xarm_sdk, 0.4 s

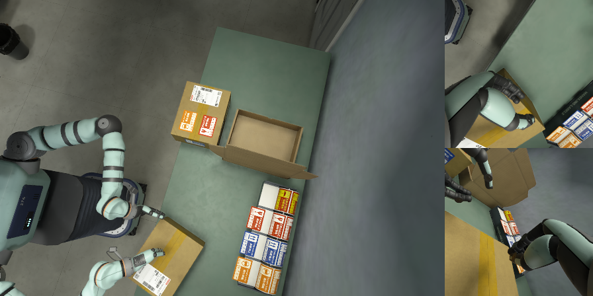R 618 -65 203, 44 7 -90, 74 54 40, 0, tips 11 36 103, 18 41 105, 3 41 105. L 591 65 194, 97 -16 -21, 20 -4 98, 30, tips 12 -18 104, 17 -60 105, 4 -61 105. Base. Camera 821 155 1270, -4 20 -98, 98 18 -1
right.set_servo_cartesian([618.4, -65.1, 202.9, 155.8, 10.8, 121.6])
right.set_gripper_position(0)
right.move_thumb(11.2, 35.8, 102.7)
right.move_index(18.4, 41.4, 105.3)
right.move_middle(3.1, 41.3, 105.1)
left.set_servo_cartesian([591.3, 65.0, 193.7, 102.0, -0.2, 80.7])
left.set_gripper_position(317)
left.move_thumb(12.3, -17.8, 104.2)
left.move_index(17.4, -60.2, 105.3)
left.move_middle(3.6, -60.8, 105.1)
base.move(0.0, 0.0, 0.0)

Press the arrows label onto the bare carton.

right.set_servo_cartesian([618.7, -54.5, 203.3, 156.0, 12.7, 121.6])
right.move_thumb(12.0, 36.0, 102.7)
right.move_index(17.3, 39.5, 104.8)
right.move_middle(4.0, 39.8, 104.6)
left.set_servo_cartesian([651.5, 91.7, 200.7, 102.1, -0.1, 82.1])
left.set_gripper_position(319)
left.move_thumb(12.3, -17.9, 104.2)
base.move(0.1, 0.1, 0.0)
